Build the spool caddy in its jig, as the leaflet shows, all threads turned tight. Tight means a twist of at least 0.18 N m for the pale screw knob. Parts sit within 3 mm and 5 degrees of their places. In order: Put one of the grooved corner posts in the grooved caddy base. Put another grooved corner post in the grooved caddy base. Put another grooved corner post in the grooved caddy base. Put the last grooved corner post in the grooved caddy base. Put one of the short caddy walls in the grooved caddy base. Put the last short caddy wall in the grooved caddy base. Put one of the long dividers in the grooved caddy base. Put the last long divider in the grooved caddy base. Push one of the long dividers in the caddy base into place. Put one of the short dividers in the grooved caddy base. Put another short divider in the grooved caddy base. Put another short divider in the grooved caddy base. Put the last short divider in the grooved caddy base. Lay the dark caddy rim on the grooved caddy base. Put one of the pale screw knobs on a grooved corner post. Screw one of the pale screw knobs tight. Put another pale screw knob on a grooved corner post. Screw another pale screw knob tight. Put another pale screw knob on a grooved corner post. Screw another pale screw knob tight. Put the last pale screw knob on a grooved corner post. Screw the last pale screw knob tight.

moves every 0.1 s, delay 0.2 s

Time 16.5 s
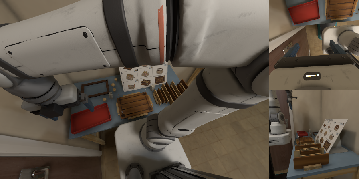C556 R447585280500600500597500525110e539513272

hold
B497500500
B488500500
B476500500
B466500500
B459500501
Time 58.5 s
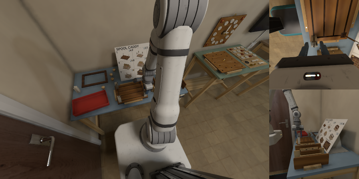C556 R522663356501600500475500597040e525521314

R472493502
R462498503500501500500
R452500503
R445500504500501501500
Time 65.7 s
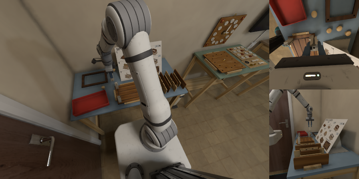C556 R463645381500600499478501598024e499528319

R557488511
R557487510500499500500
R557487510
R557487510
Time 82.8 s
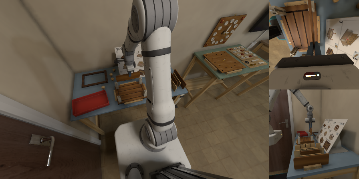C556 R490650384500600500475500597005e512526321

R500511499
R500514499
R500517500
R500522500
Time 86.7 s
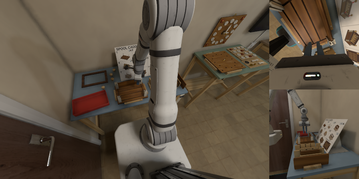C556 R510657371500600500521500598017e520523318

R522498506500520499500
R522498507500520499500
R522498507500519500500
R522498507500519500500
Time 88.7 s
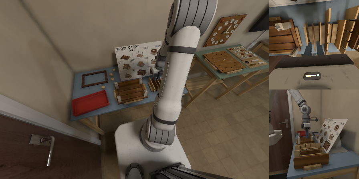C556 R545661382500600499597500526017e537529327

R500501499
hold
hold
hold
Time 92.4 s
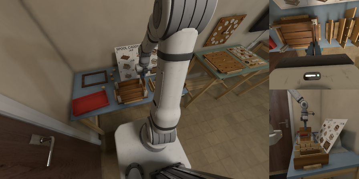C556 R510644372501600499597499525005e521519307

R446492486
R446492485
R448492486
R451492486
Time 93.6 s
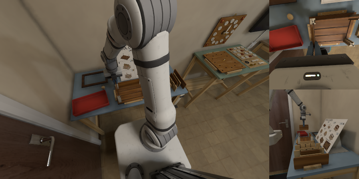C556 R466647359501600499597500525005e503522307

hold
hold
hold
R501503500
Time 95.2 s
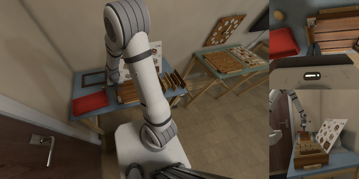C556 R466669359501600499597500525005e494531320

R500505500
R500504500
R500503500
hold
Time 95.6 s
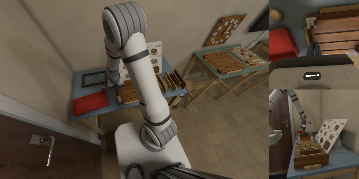C556 R465671359501600499597500525005e493532322

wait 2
R501500499
R501499499
R501500499
R501502499
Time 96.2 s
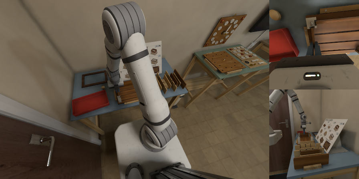C556 R466671359501600499597500525005e493532322

R501504499
R501506499
R500508499
R500500500
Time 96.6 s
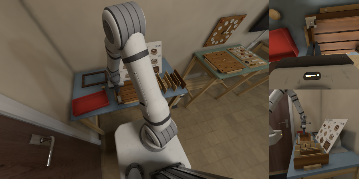C556 R466671359500600499597500525005e493532322

hold
hold
hold
hold
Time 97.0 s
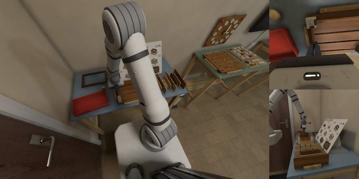C556 R466671359501600499597500525005e493532322

hold
R500499499
hold
R500499499
R500500499
R500502499
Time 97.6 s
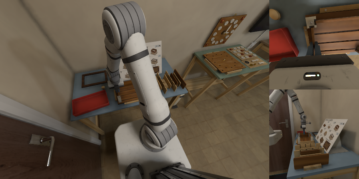C556 R466671359501600500597500525005e493532322

R500504499
R500506499
R500506499
R500500500
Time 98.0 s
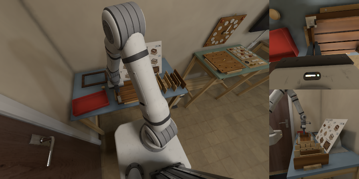C556 R465672359500600500597500525005e493532322

R500500499
hold
hold
hold
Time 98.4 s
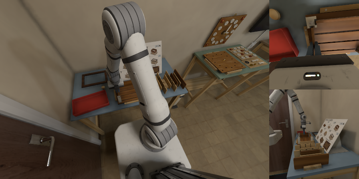C556 R466672359501600499597500525005e493532322

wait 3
R501499499
R501500499
R501501499
R500504499
R500506499
R500507499
R500500500
hold
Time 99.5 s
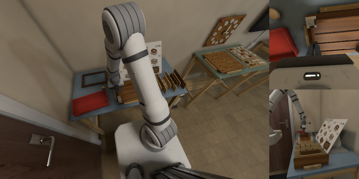C556 R466672359500600500597500525005e492532322

hold
hold
hold
hold
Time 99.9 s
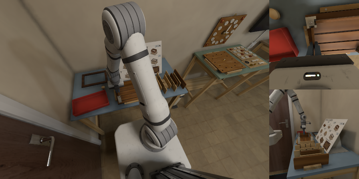C556 R466672359501600499597500525005e493532322

R500500499500500500513
hold
hold
hold
hold
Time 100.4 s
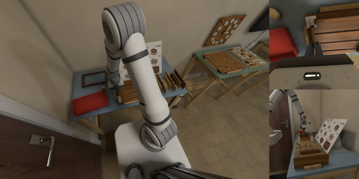C556 R466672358501600499597500525018e493532322

hold
R500490500
R500481500
R501473500
R502472500
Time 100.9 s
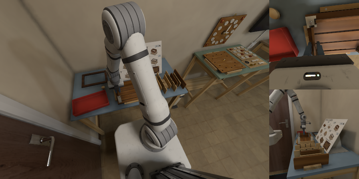C556 R466668358501600499597500525018e494530319

R507477503
R515485505
R528493508
R537497510
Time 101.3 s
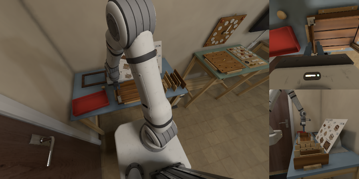C556 R469659360500600499597500525018e500526315

R546498513
R552498515
R555498516
R555498516
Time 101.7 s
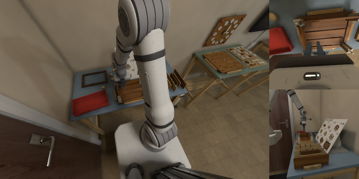C556 R483658364500600499597500525018e509524316

R555498515
R555498515
R556498515
R555499516
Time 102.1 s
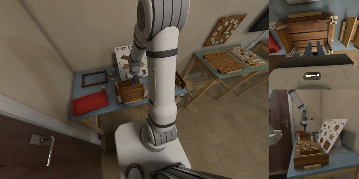C556 R508657371500600499597500525018e519523318

R555499516
R555498516
R556498516
R555498516
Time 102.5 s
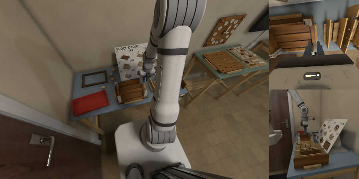C556 R527657376500600499597500525018e529524320

R555498516
R555498515
R555499515
R555499516
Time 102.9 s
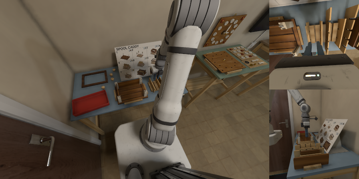C556 R552656383500600499597500525018e539527324

R554498516
R554498515
R549498513
R542499512501500500500
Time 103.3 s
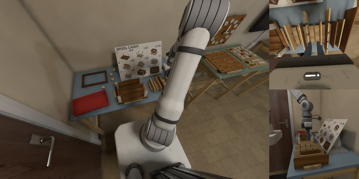C556 R572655389500600499597500525018e550532328

R530503509
R520508506
R510514503
R504516501
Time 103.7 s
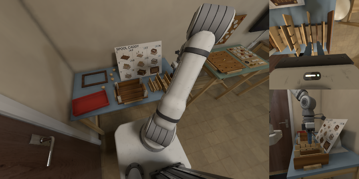C556 R588657393499600500597501525018e557536331

R501513500
R500508500
hold
hold
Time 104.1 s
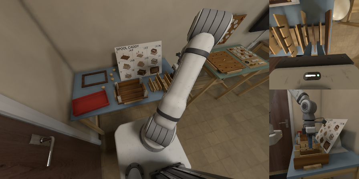C556 R589662394500600500597500525018e559539333

hold
R500506500499500500500
R499512500
R499518500
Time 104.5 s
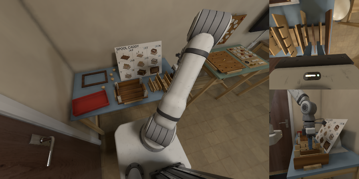C556 R589663394500600500597500525018e559540334

R500519500
R500519500
R500515500
R500508500
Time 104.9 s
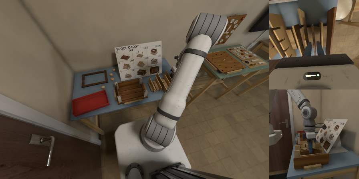C556 R589670394500600499597501525018e561543337

hold
hold
R500500500500500500483
hold
hold
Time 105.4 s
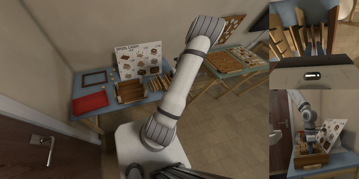C556 R589672394500600499597500525018e561545338

hold
hold
hold
hold
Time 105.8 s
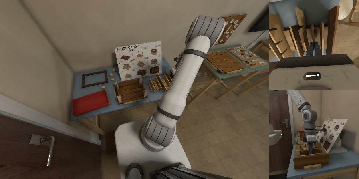C556 R589672394500600499597500525005e561545338

hold
R500491500
R500481500
R500468500
R499460499
R496458499
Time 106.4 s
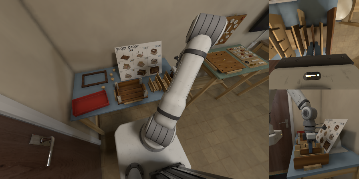C556 R589666394500600499597500525005e560541335

R491463497
R481472495
R472481492
R462488489
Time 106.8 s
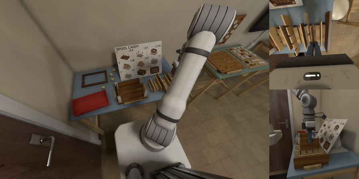C556 R585651393500600499597500525005e554533328

R455493487
R450495486
R448495485
R447494485
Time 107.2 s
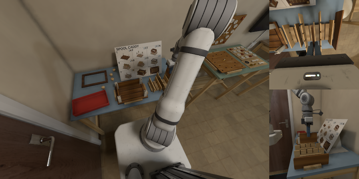C556 R568647388500600499597500525005e545527322

R447494485
R447494485
R447494485
R447494484500499500500
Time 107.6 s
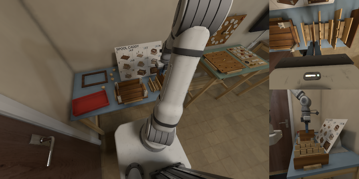C556 R546645382500600499597500525005e535522316

R449495485
R454495487
R462497489500500501500
R472501492
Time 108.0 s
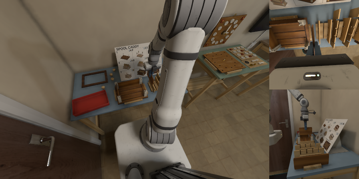C556 R524643375501600499597499526005e527519309

R482508495
R491513498
R497516499
R499513500
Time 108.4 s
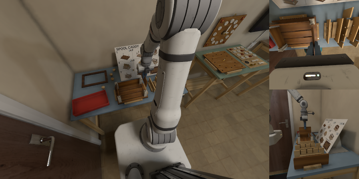C556 R518646373500600499597500526005e524520310

R500508500
hold
hold
hold
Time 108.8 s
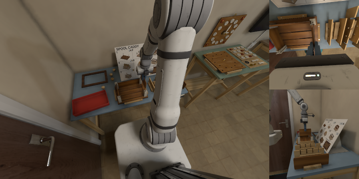C556 R517649373500600499597500526005e524521313

R500502499
R500506499
R501509499
R501511500
R500514500
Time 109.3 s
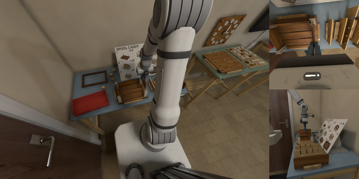C556 R517651373500600499597500526005e524521314

R500517500
R500522500
R500526500
R500527500
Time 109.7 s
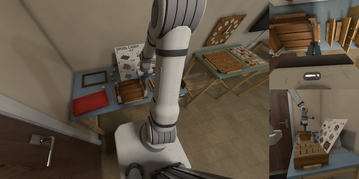C556 R518658373500600499597500526005e523524320

R500524500
R500518499
R500512499
R500508500
